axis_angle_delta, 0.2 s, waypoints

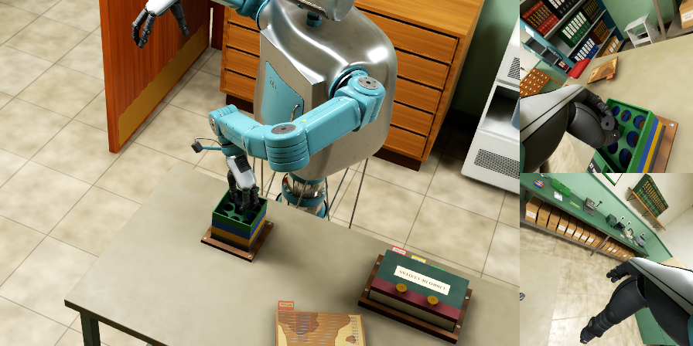R 470 -51 517, 0 0 -100, 100 0 0, 96, tips 15 -12 123, 21 106 124, 4 106 125. L 362 189 128, 0 0 -100, 14 -99 0, 26, tips 16 -26 125, 21 -67 125, 4 -67 125. Base. Camera 1111 1349 1530, -41 -60 -68, -86 50 9

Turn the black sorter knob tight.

right position: 0.0 0.0 0.0
left position: 0.0 0.1 0.0; rotation: 0.00 0.00 1.00 4.1; gripper: 2.8; thumb: 0.0 0.0 0.0; index: 0.0 -0.1 0.0; middle: 0.0 -0.1 0.0
